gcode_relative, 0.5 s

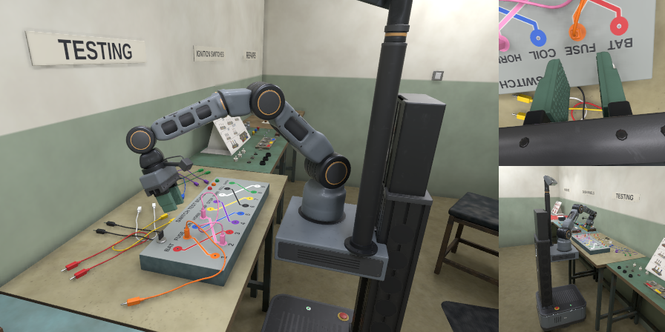R 441 311 154, -39 -2 -92, -6 100 0, 29. Base. Camera 35 958 532, 27 -90 -34, -96 -29 2

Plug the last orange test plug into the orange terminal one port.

G91 G1 X-1.5 Y30.4 Z18.9 A1.0 B-19.2 C4.7 S28.9
